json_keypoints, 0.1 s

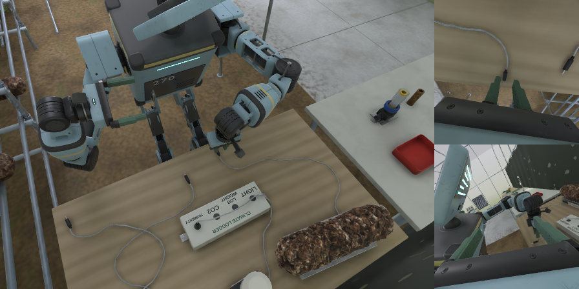R 365 -205 1213, 8 99 -9, 96 -10 -25, 110. L 460 25 933, -21 1 -98, -12 -99 1, 26. Base. Camera 929 -266 1768, -48 29 -83, 46 89 3
{"right": {"points": [356.4, -324.1, 1224.4, 302.9, -198.6, 1229.7, 428.0, -211.2, 1196.7]}, "left": {"points": [484.5, 23.8, 1050.2, 457.0, 2.6, 933.1, 462.4, 48.2, 932.5]}, "base": [0.0, 0.0, 0.000]}

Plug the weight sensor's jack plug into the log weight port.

{"right": {"points": [356.4, -324.0, 1224.3, 302.9, -198.5, 1229.6, 428.1, -211.2, 1196.7]}, "left": {"points": [488.6, 24.7, 1036.1, 445.5, -3.3, 923.2, 451.7, 59.3, 922.8]}, "base": [0.0, -0.2, 0.000]}
